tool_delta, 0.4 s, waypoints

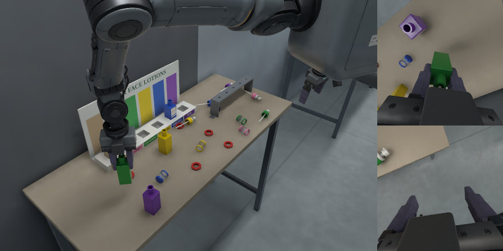R 515 678 1106, -2 98 20, 79 -11 61, 94. L -200 644 657, 0 100 0, -99 0 -13, 36. Base. Camera 1611, 0 60 80, 100 0 0

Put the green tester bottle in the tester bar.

R500500500500500501500 L450491480500500410491 B500500500
